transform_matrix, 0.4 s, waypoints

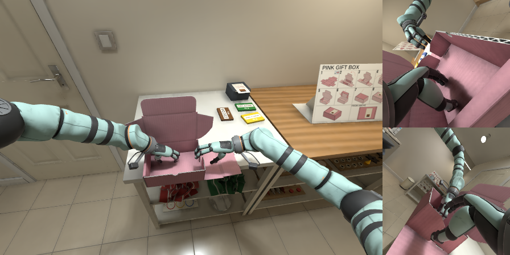R 458 -120 931, 8 54 -84, 12 83 55, 58, tips 12 5 105, 18 75 105, 3 76 105. L 509 28 875, 18 0 -98, -1 100 -1, 47, tips 11 -15 104, 17 -74 105, 3 -76 105. Base. Head -8 38. Camera 122 -15 1412, 73 -11 -68, -14 -99 1
right matrix: -0.989 0.121 0.083 0.458 0.147 0.828 0.541 -0.120 -0.003 0.547 -0.837 0.931; gripper: 0.058; thumb: 0.012 0.005 0.105; index: 0.018 0.075 0.105; middle: 0.003 0.076 0.105
left matrix: -0.984 -0.009 0.178 0.509 -0.010 1.000 -0.005 0.028 -0.178 -0.006 -0.984 0.875; gripper: 0.047; thumb: 0.011 -0.015 0.104; index: 0.017 -0.074 0.105; middle: 0.003 -0.076 0.105
base: 0.000 0.000 0.000
head: -0.140 0.657

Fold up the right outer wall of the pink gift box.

right matrix: -0.943 0.149 0.296 0.433 0.291 0.800 0.525 -0.175 -0.159 0.582 -0.798 0.919; gripper: 0.060; thumb: 0.013 0.004 0.104; index: 0.018 0.076 0.105
left matrix: -0.985 -0.009 0.173 0.509 -0.009 1.000 0.001 0.032 -0.173 -0.001 -0.985 0.864; gripper: 0.060; thumb: 0.013 -0.004 0.105; index: 0.018 -0.076 0.105
